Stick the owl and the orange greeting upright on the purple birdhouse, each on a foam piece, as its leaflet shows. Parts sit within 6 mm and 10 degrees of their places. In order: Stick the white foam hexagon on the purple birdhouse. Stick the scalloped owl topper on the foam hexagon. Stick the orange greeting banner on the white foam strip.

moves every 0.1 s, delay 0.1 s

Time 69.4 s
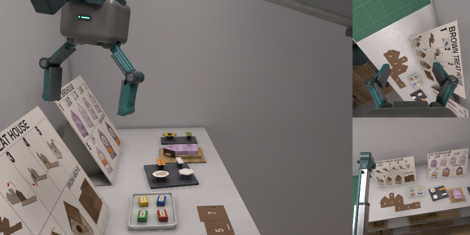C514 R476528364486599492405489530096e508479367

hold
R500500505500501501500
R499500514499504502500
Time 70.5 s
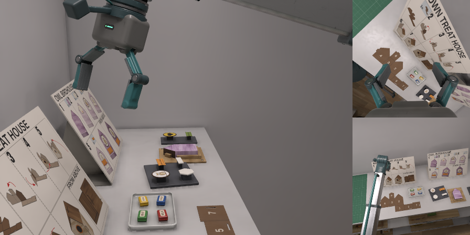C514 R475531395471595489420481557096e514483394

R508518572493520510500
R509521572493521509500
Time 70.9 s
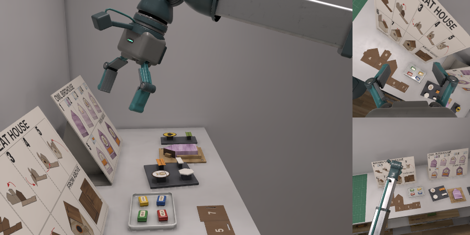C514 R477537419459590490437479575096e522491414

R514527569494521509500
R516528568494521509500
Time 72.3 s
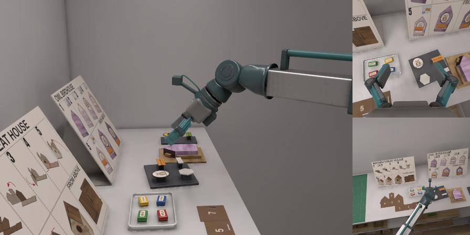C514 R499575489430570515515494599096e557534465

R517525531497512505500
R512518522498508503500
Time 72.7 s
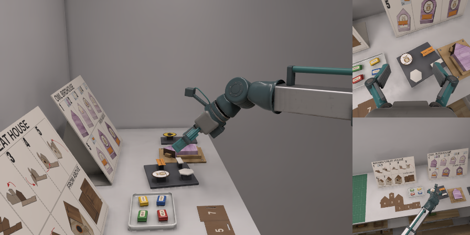C514 R504584499428567521528499596096e564544471

R503505505500502501500
hold
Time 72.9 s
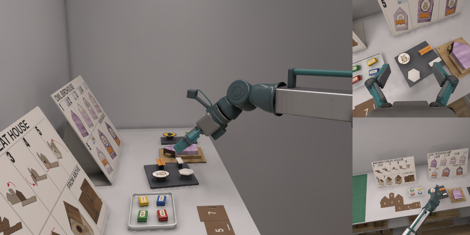C514 R505585501428566522529500596096e565546472

R500501500500501500500
R500500500
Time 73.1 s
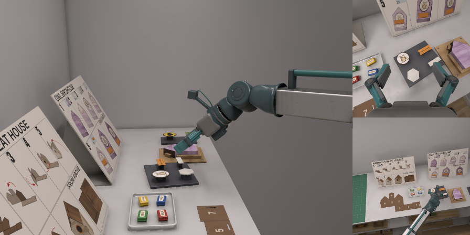C514 R505585501428566523530500595096e565547472

hold
hold
R500500500
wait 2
R502505500500500500464
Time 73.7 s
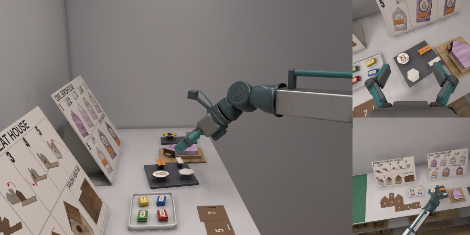C514 R505585501428566523530500595096e565547472

R505511500500500500460
R508521500500500500460
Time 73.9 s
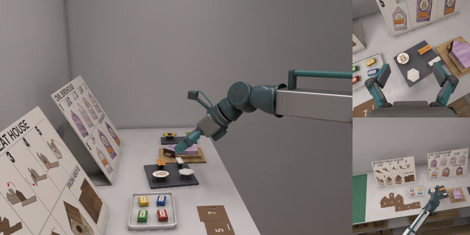C514 R506586501428566523530500595095e565547472

R509528500500500500462
R508532500
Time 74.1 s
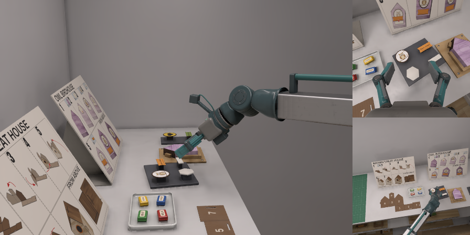C514 R507589501428566523530500595074e566549472

R506532500
R503526500
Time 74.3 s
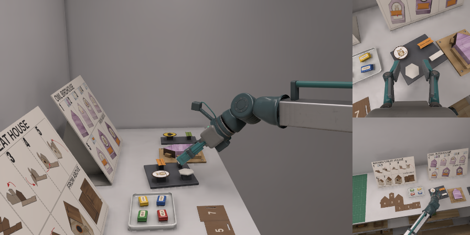C514 R508595501428566523530500595053e568554472

R502520500500500500490
R501514500
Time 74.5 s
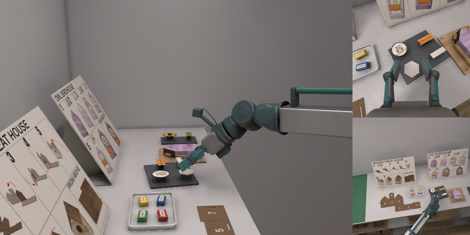C514 R509599501428566523530500595052e568558472

R501509500
R501505502
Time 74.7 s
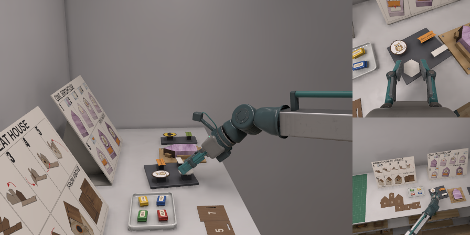C514 R509601501428566523530500595044e568560472

R501502503
hold
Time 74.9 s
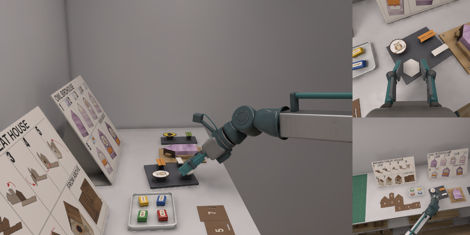C514 R509602502428566523530500595043e569561472

hold
hold
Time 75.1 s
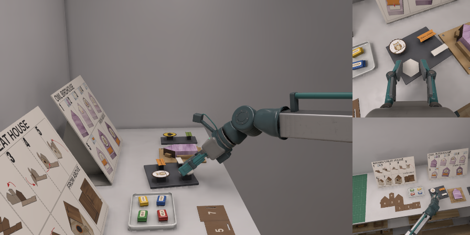C514 R509602502428566523530500595044e569561473

R500500502500500500496
R500500501
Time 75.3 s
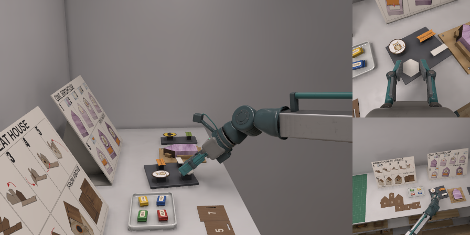C514 R509602502428566523530500595044e569561473

hold
hold
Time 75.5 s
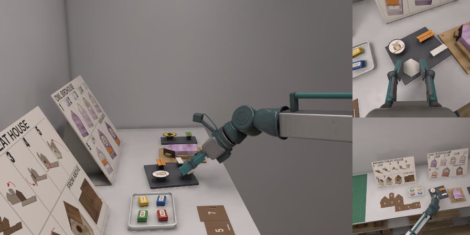C514 R509602502428566523530500595040e569561473

hold
hold
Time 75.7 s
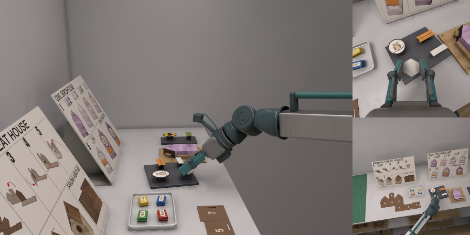C514 R509602502428566523530500595040e569561473

R500495501
R500488503
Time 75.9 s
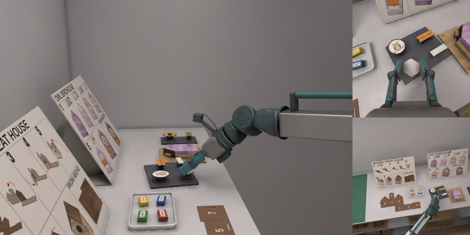C514 R509602502428566523530500595040e569561473

R499480511500501500500
R498475521500502500500
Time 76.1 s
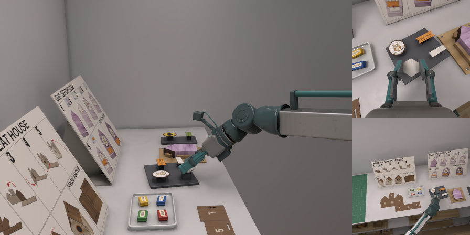C514 R509600503428566523530500595040e569560473

R496476536500503500500
R495479549500503500500
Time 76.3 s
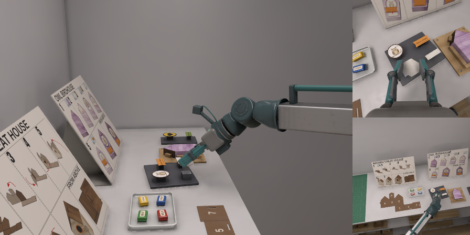C514 R509596506428566523531500595040e568557475

R494484558500504500500
R494488562500504500500
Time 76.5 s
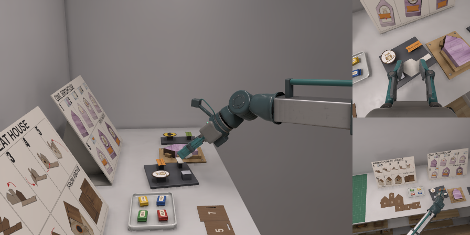C514 R508592514429566525533500594040e567554481

R495492563500505500500
R494495564500505500500
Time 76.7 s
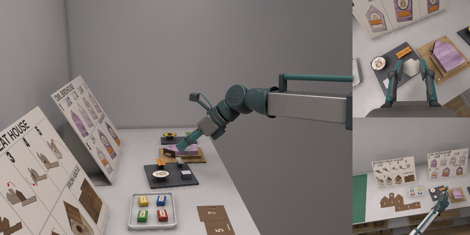C514 R507590524430566526535500594040e565552490

R494498564501505500500
R494500563501504500500
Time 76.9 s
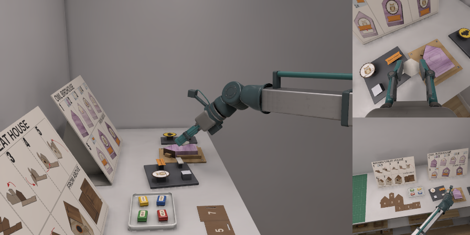C514 R506590535430566528538500593040e563551498

R495503554501504500500
R497505544500504500500
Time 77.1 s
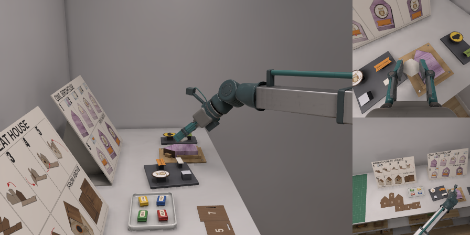C514 R504590545431566530540500592040e561551507

R498508529
R499509518
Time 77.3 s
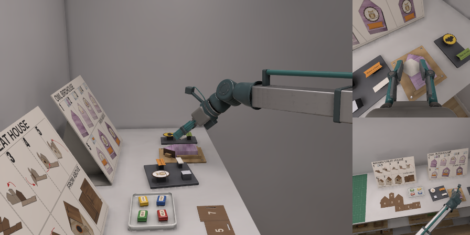C514 R504591551432566531542500591040e560552514

R499509509
R500507504
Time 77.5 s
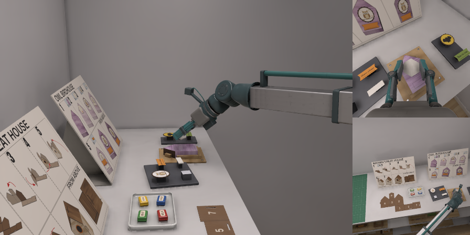C514 R504592554432566532542500591040e559553517

R500505502
hold
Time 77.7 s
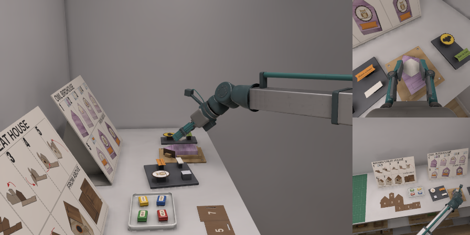C514 R504593555432566532542500591040e559554518

hold
hold
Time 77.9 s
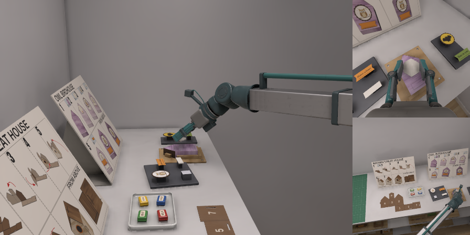C514 R504594555432566532542500591040e559554518

hold
R500507500
R499513500
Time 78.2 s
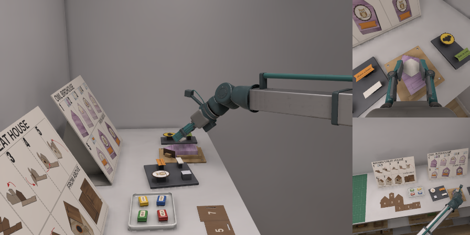C514 R504594555432566532542500591040e559555518

R499517500
R499516501
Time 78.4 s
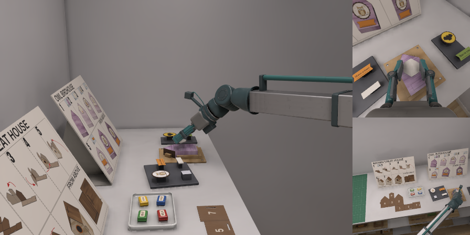C514 R504596555432566532542500591040e559556518

R500513500
R500509500500500500509
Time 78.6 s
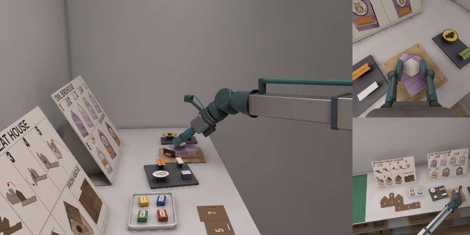C514 R503599555432566532542500591040e559558518

R500506500
hold
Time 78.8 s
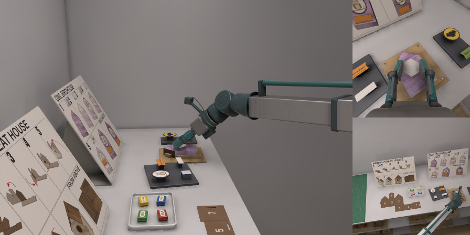C514 R503600555432566532542500591042e559560518

hold
hold
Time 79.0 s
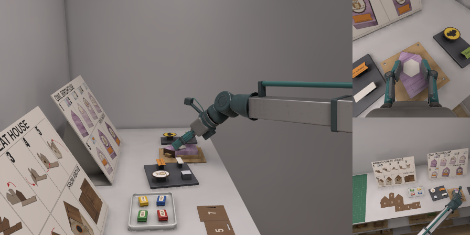C514 R503601555432566532542500591049e558561518

hold
R500497500
R500494500500500500482
R501493500
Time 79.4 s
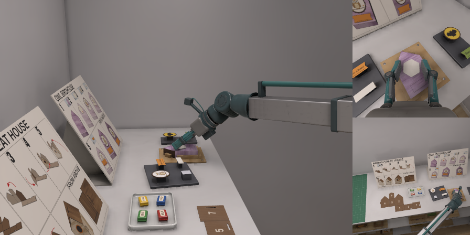C514 R503601555432566532542500591049e558561518

R501494500
hold
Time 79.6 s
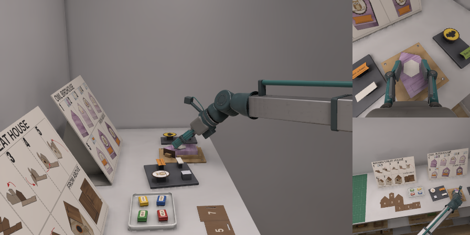C514 R503599555432566532542500591044e559560518

hold
R500500500500500500483
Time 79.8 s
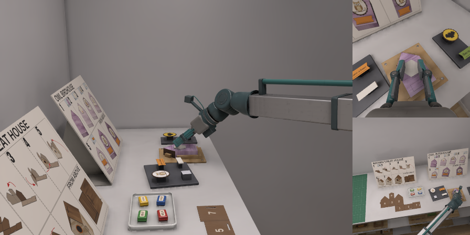C514 R504599555432566532542500591031e559559518

hold
hold
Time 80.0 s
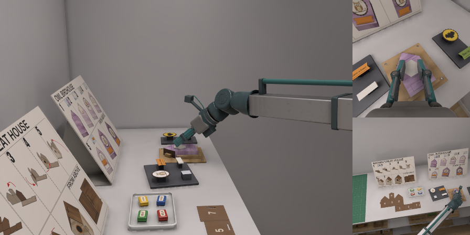C514 R504599555432566532542500591026e559559518

hold
hold
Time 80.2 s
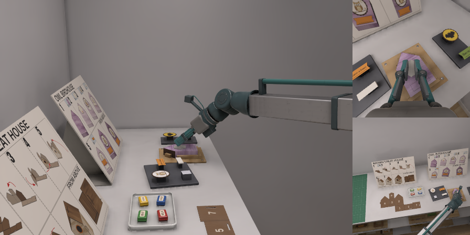C514 R504599555432566532542500591014e559559518

R500502500
R500505500
R500506500
